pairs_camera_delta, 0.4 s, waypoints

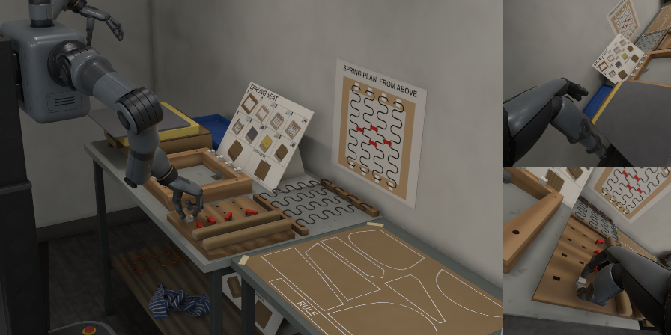R -186 138 2129, 0 93 38, 97 -9 21, 10, tips 17 28 124, 25 66 125, 6 44 74, -13 40 66. L -545 -473 2646, 16 90 40, -98 18 0, 96, tips 17 13 122, 29 -106 123, 6 -107 125, -18 -107 121. Base. Camera 960, 1 -93 -38

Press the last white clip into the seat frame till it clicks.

R: position x=-1 y=+6 z=+3 rotation rx=+0.1 ry=+0.3 rz=+0.2 grip=-10 thumb thumb_x=+1 thumb_y=+11 thumb_z=-3 index index_x=-1 index_y=-10 index_z=-3 middle middle_x=+0 middle_y=+0 middle_z=-1 ring ring_x=+0 ring_y=+0 ring_z=+0 | L: position x=+0 y=+0 z=+0 rotation rx=-0.1 ry=-0.7 rz=-0.1 thumb thumb_x=+0 thumb_y=+0 thumb_z=+0 | base forward=+0 left=+0 turn_left=+0.1
